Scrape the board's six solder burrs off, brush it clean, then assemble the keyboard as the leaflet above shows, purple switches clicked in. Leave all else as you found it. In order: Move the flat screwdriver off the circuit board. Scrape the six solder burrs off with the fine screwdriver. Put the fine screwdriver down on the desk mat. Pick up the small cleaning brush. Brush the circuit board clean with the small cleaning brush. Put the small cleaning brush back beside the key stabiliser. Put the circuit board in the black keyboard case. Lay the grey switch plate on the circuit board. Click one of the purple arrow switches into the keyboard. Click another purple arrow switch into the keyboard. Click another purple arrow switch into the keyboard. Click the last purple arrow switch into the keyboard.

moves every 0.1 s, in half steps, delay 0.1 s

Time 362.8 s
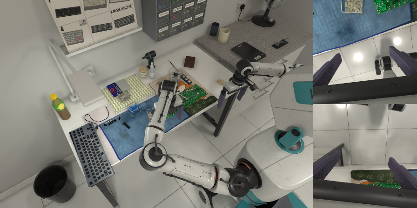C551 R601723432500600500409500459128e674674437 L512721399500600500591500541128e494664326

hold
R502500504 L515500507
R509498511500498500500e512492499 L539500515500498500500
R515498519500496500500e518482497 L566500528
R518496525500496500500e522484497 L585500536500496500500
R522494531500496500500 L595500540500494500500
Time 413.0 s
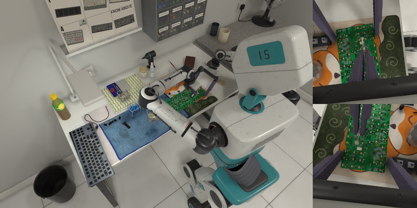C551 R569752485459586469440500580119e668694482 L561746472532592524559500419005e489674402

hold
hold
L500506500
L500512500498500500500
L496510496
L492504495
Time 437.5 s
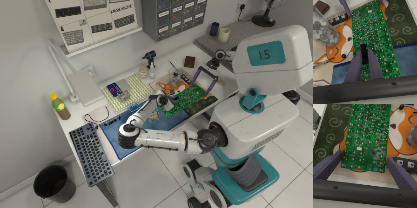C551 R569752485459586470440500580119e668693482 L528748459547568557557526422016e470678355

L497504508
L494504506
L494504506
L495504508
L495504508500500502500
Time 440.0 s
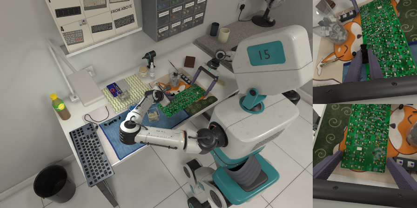C551 R569752485459586470441500581119e669693482 L522748467547568557557526422016e470680361

L494504506
L494504506
L494504506
L495504508
L495504508
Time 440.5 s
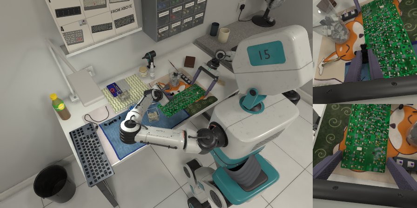C551 R569752485459586470441500581119e669693482 L521748469547568557557526422016e470680362

L494504506
L494506506
L494506506
L494504506
L496498506
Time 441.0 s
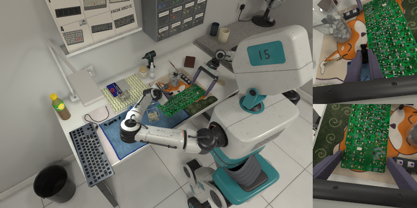C551 R569752485459586470440500580119e668693482 L520748471546568557557526422016e470681363

L496498506
L496496506
L496486506
L496478504e502484502
L498484502e502486502
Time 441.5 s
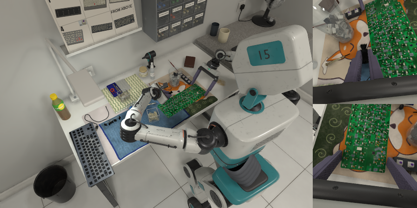C551 R569752485459586470440500580119e668693482 L519747472546568557557526422016e470681364

hold
hold
hold
L526500494489496491500
L555502488479492481500
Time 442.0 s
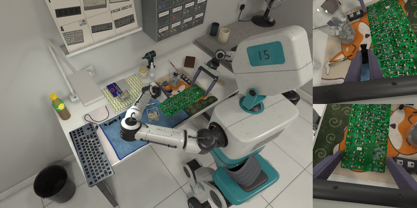C551 R569752485459586470440500580119e668694482 L519745472547568556558525422016e470679364

L575502485470492476500
L585502482466490472500
L587502480466490470500e511490539
L579502483468490472500
L555506488477492482500
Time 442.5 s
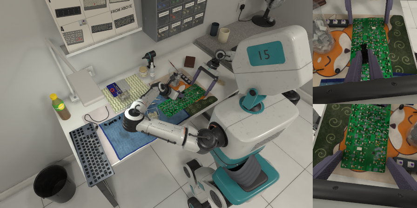C551 R569752485459586470440500580119e668693482 L539745468558570542566490425016e473676373

L534512494487496489500
L514508497
L504502500498500498500
hold
hold
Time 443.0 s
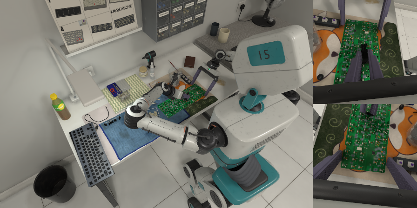C551 R569752485459586470440500580119e668693482 L548747466564568536567474430016e474677378

L498504500
L500508498502500500500
L500510498
L498508500
hold
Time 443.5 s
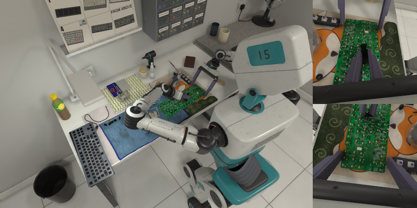C551 R569752485459586470440500580119e668693482 L548748466564568536567475430016e474678378

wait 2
L496506500
L492506503
L490506505
R500502500500500500500 L492506507
L492506507
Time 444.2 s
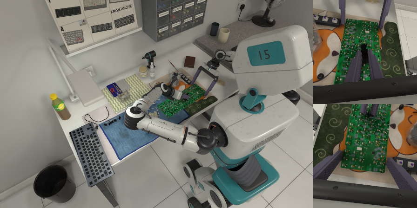C551 R569752485459586470441500580119e668693482 L547748467564568536566474430016e474679377

L492506507500500500500
L490506507
L490506507
L489506509
L489506509
